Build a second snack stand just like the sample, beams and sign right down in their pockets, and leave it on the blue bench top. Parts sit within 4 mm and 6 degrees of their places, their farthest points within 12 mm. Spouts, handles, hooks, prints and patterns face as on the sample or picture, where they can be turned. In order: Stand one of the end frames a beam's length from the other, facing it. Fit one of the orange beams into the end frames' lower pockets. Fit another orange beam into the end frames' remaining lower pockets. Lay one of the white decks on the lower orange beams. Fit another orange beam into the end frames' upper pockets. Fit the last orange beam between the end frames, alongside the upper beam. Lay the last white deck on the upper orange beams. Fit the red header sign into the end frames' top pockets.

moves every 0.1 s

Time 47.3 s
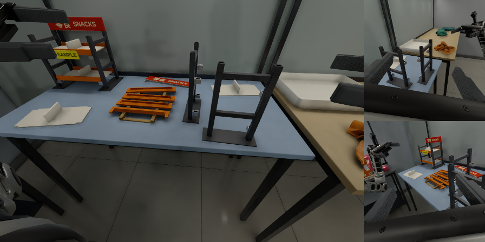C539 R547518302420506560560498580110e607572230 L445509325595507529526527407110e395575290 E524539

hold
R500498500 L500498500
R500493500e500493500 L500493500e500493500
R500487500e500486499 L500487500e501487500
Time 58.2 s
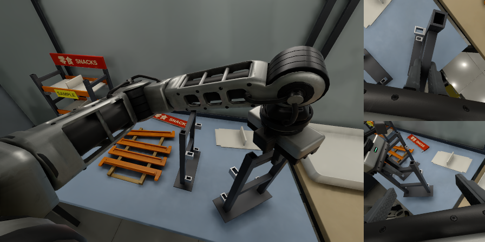C539 R590542293449556566582508557110e616558202 L549571308529595514543500410014e471544327 E524539

L517495512500481499500
L517496512500482500500
L517496512501482500500
L518496512501481500500
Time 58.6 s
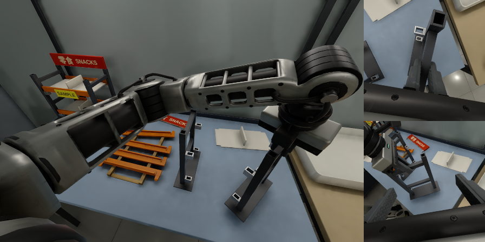C539 R590542293449556566582508557110e616558202 L557571314524595521567500426014e479542324 E524539

L518495512500481499500e521497489
L517495511500481500500e519498488
L517496511500481500500e518488489
L517495511501481500500e518480489
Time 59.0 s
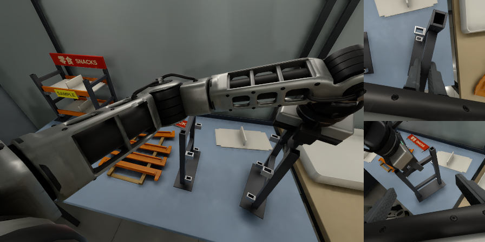C539 R590542293449556566582508557110e616558202 L565572319516595527586500449014e488539318 E524539

L515495510501483499500e517483489
L513495509501485500500
L509495506500489500500
L506494503500493500500
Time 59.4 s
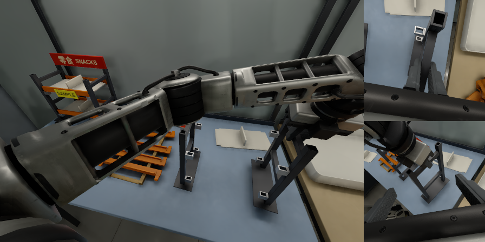C539 R590542293449556566582508557110e616558202 L571572324509595530596500470014e495534313 E524539

L503495501
hold
L499495499501500500500
hold
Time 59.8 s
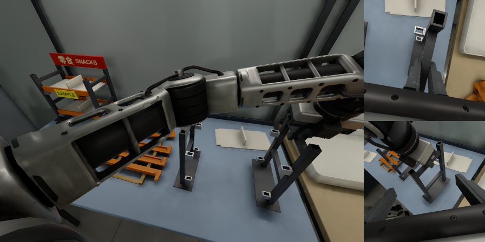C539 R590542293449556566582508557110e616558202 L572572324509595531596500473014e497534312 E524539

hold
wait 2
L498494498
hold
hold
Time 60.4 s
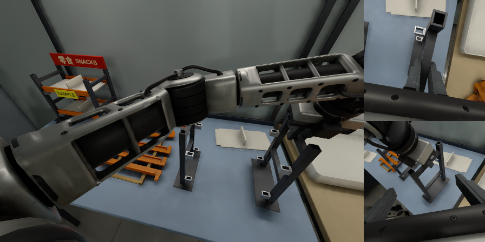C539 R590542293449556566582508557110e616558202 L572571324509595531596500473014e496534312 E524539

L500495498
hold
hold
L499498499
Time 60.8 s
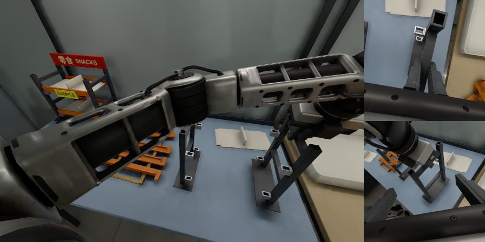C539 R590542293449556566582508557110e616558202 L572571324509595531596500473014e496534312 E524539

L499502499
L500507499
L500508499
L500508499
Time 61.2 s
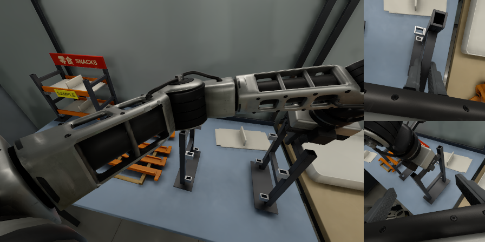C539 R590542293449556566582508557110e616558202 L572576324509595531596500473014e496536312 E524539

L500506499
L500502499
L499498499501500500500
L499496498
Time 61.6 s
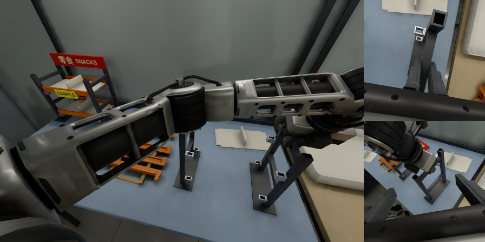C539 R590542293449556566582508557110e616558202 L572579324509595531596500473014e496538312 E524539

hold
hold
L500493499
L499491499
hold
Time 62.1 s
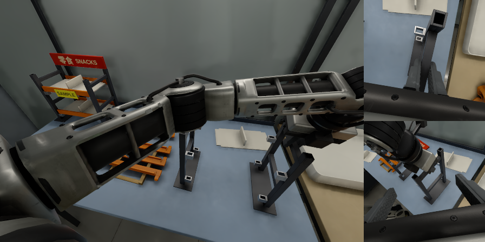C539 R590542293449556566582508557110e616558202 L572578324509595531596500473014e496537312 E524539

L498494499
L498497499
L499499499
hold
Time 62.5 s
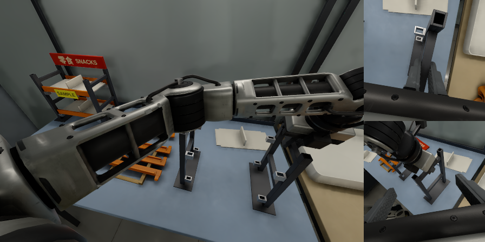C539 R590542293449556566582508557110e616558202 L572579324509595531596500473014e496538313 E524539

hold
hold
L499500500500500500532
hold
hold
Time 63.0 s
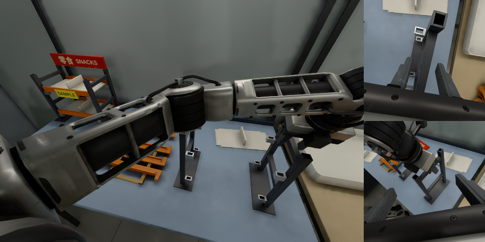C539 R590542293449556566582508557110e617558202 L572579324509594532596500473046e496538313 E524539

hold
L500499499
L499493497
L497483495500501500500
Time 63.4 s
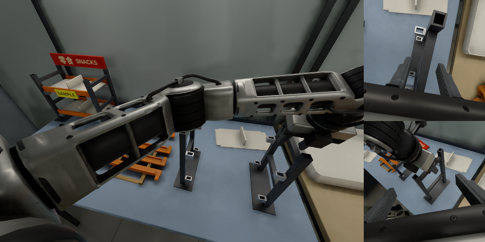C539 R590542293449556566582508557110e616558202 L572578324509594532596500473046e496537313 E524539

L493474493500502500500e494484506
L485471495499505500500e487481513
L474474501499508500500
L464482508498513500500
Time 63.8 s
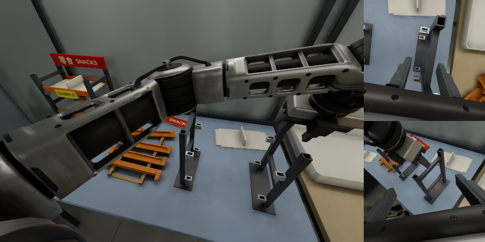C539 R590542293449556566582508557110e616558202 L565566322512595530594500466046e490531318 E524539

L456491515498516501500
L451497519498518501500
L449500520497519501500
L448501520497519501500
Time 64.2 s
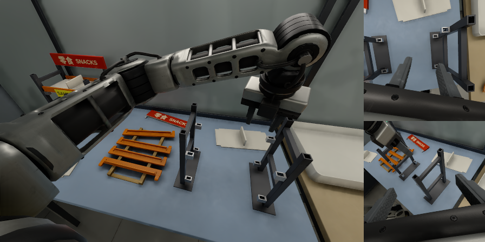C539 R590542293449556566582508557110e616558202 L545564329518595524582499443046e467533329 E524539

L448501519498519501500
L448501518498519502500
L448500518498518502500
L447501516498518502500
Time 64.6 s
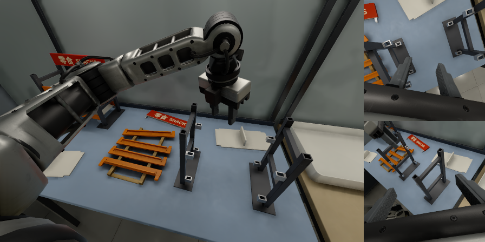C539 R590542293449556566582508557110e616558202 L522564337522596515563498422046e442536332 E524539

L447502515499518502500
L447505513499518502500
L447509510499518503500
L449516507499517503500
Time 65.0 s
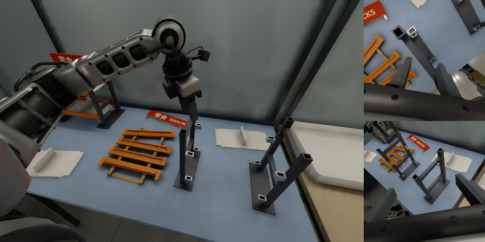C539 R590542293449556566582508557110e616558202 L499566343522597507539498408046e420538327 E524539

L452523504499517502500
L455530502500518502500
L459536499500518502500
L463541497500517502500
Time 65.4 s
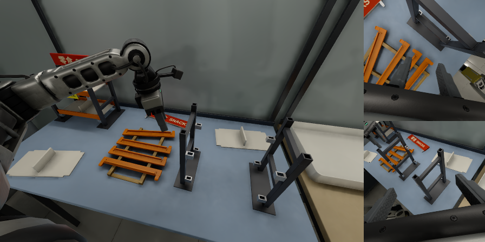C539 R590542293449556566582508557110e616558202 L479579344521598501514498401046e402542317 E524539

L466544496501517502500
L468546495501517502500
L470547494501516502500
L472548494501514501500
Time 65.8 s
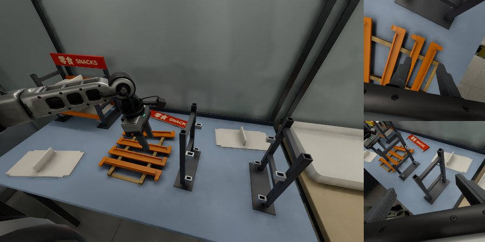C539 R590542293449556566582508557110e616558202 L465599341518598497489499401046e392543308 E524539

L474548494501512501500
L477544495501509500500
L481537495501505500500
L486527496500502500500
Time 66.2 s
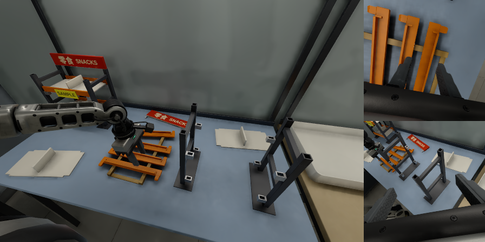C539 R590542293449556566582508557110e616558202 L455618339517598496476500403046e388544302 E524539

L492516498500501500500
L497507499
hold
L500500500
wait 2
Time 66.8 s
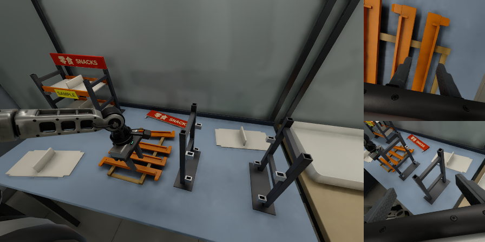C539 R590542293449556566582508557110e616558202 L453622338517598496475500403046e387544301 E524539

hold
hold
L501500501
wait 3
R499500502499501501500 L500503500
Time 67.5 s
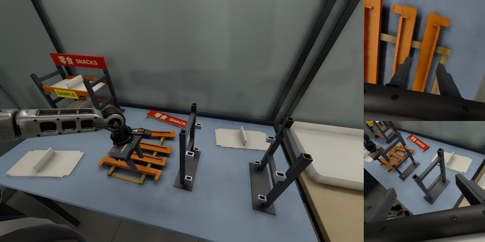C539 R590542293449556566582508556110e616558202 L453622338517598496475500403046e387544302 E524539

R498500503497503502500 L501507500
R496500506494506503500 L502513499
R493501508491508505500 L502517499
R491501510489510506500 L502518499
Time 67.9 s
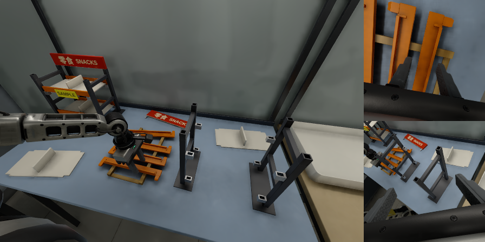C539 R588543296452560564586519547110e618555205 L454628338517598496475500403046e389547303 E524539

R490501512487512507500 L502518499
R489501512487512508500 L502513499
R490501512487512508500 L501508499500500501460
R490501512487512507500 L500503500500500501460
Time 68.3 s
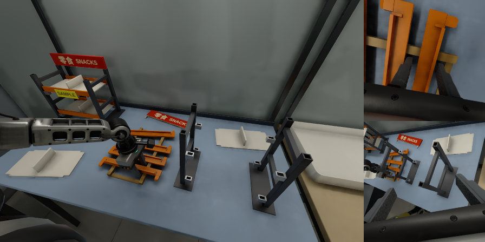C539 R583543302456568560590536525110e619553213 L454633338517599496475500403028e390549304 E524539

R490501512487513507500 L500500500500500500460
R489501512487513508500 L500496500500500500490
R489500512487512508460 L500491500500500500490
R489500511487512508460 L501483501501501500490
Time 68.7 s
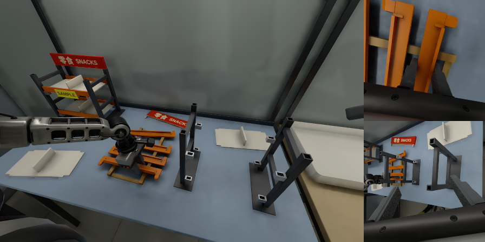C539 R578543307459574553587549500077e618551225 L454631338517599496475500403025e390549303 E524539

R489501511487512507460 L501475502502502500500
R489501511487512507464 L505466506504503500500
R489500511487512508500 L508459510507506501500
R489500512487513508500 L512454514510509502500
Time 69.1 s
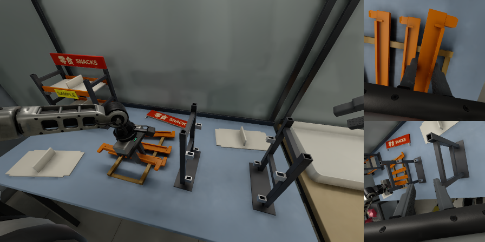C539 R574544312459579545579556474034e616548236 L457615341516599503468508406025e388544303 E524539

R489501512487513507500 L514451518513511502500
R489500511487512507500 L517451520515512501500
R489500511487512508500 L518450520515512501500
R488500511487512508500 L519450519515512502500
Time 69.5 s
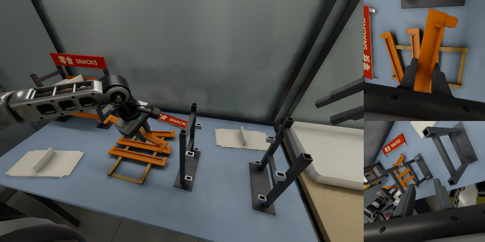C539 R569544317457583536565556449034e613545245 L464593350516596522451527417025e390542305 E524539

R488500511487512507500 L520450518515512502500
R488500511488512507500e493489516 L522450516515512502500
R488500511487512508500e494489513 L524451515515512501500
R489500511487513508500e492491515 L527452512516512501500
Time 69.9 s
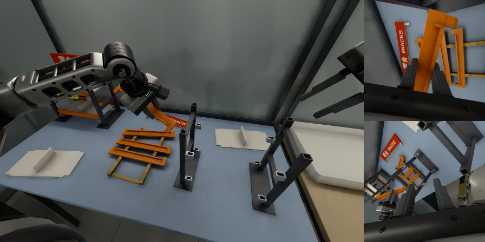C539 R563544322454584527548550428034e610542252 L474572357519590540437542435025e396541312 E524539

R488500512487512507500 L530455508516512502500e521491519
R488500512487512507500 L536461502515512502500e527493521
R488499511488512508500 L541469497515512501500e529496520
R489499511488512508500 L546480491515512501500
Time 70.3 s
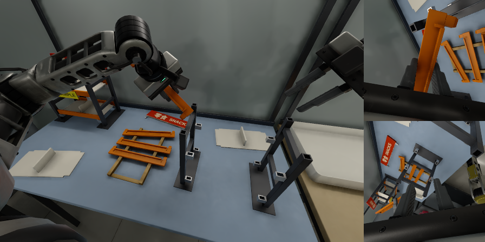C539 R558544327449583520528538412034e605540259 L490556357526579556426553459025e407538321 E524539

R488500512487512507500 L549489487515512501500
R488500512487512507500 L551498485515512501500
R488499512487513508500 L551503484516512501500
R488499512487513508500 L552507483516512501500
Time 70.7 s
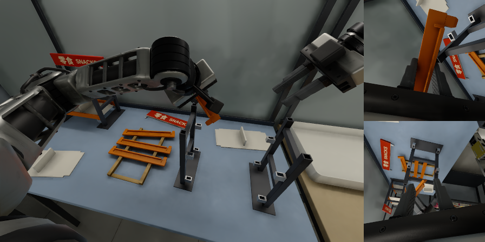C539 R553544332442581513507521402034e600538265 L513556350535565567420558486025e424540328 E524539

R487499512487512507500 L550509484515512501500
R487499512487512507500 L545510486513511501500
R488499512488512507500 L537508487511509501500
R488499512488512508500 L526505490508506501500
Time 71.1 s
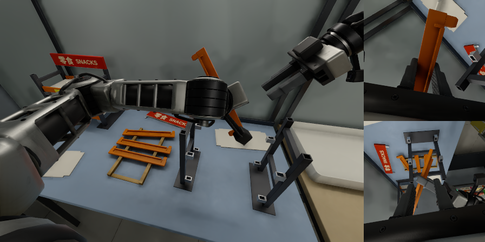C539 R547543337436576508488501401034e595536270 L531560344544553572418557509025e439544331 E524539

R488498512487512508500 L515503494505504500500
R487498513487512507500 L506502498
R487498513487512507500
R488499512487512508500
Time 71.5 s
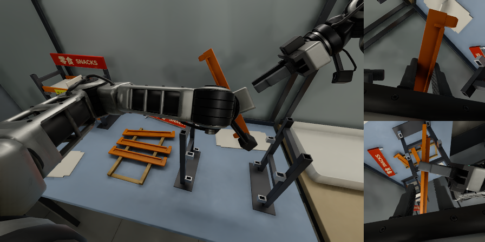C539 R542543343429570506471479407034e589535274 L534560343546551573418557513025e443544331 E524539

R489499512488512507500
R490499510490510506500
R492499508492508505500
R495500506495505503500
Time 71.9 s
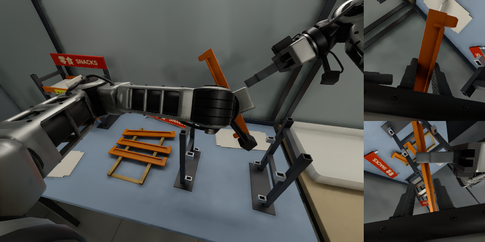C539 R538542347424564506461463416034e585535277 L533560343546551573418557512025e442544331 E524539

R497500503497503501500
hold
R500499500500500500500
hold
hold
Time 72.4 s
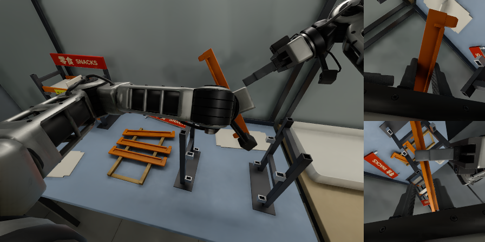C539 R537542347423564506461461417034e584534277 L533560343546551573418557512025e442544331 E524539

R497503500
R492507500
R486511500
R482514501501500501500
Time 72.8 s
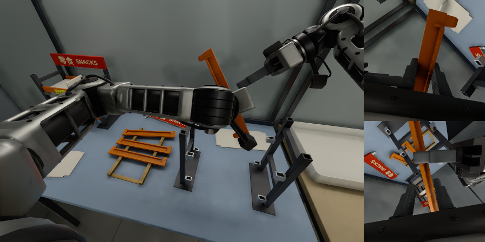C539 R533546347423564506461461417034e584536277 L533560343546551573418557512025e442544331 E524539

R481514501
R483513501
R488509501
R492506501
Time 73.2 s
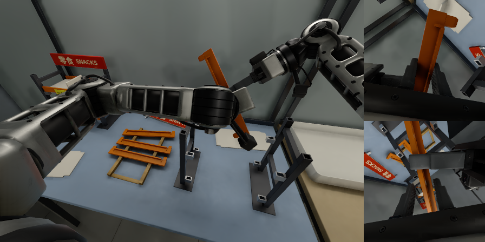C539 R527550348423563507461461416034e582541278 L533560343546551573418557512025e442544331 E524539

R496503501
hold
hold
R501500500500500500466
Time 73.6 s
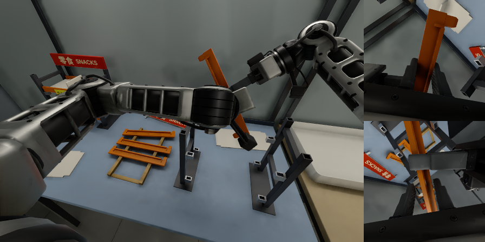C539 R526551348423563507461461416034e582541278 L533560343546551573418557512025e442544331 E524539

hold
hold
hold
L500500499500500500521
hold
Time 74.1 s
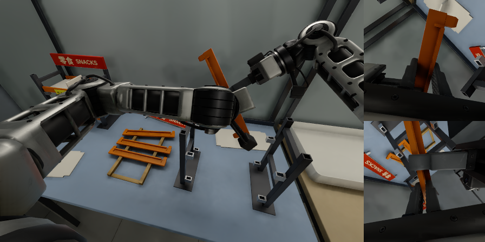C539 R526551348423563507461461417007e582541278 L533560343546551573419557513038e442545331 E524539

hold
hold
L499499499
L496496495
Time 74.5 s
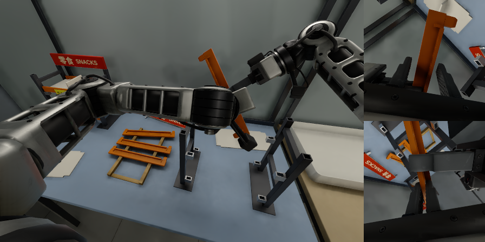C539 R526551348423563507461461416007e582541278 L533560343546551573418557513046e442544331 E524539

L491492490499499500500
L483489490497498500500
R500499499 L476489494494496500500
R503498499500499498500 L469494504490493500500
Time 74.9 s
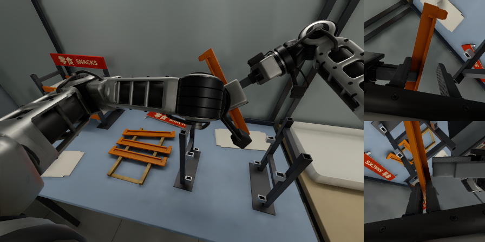C539 R526551348423564507461462416007e582541278 L525556339543555571418557505046e439542331 E524539

R508495498500499495500 L465501512487491500500
R514491496501498491500 L462508517485490500500
R521487494501496488500 L460512517485489500500
R526483492501495485500 L460516515484488500500
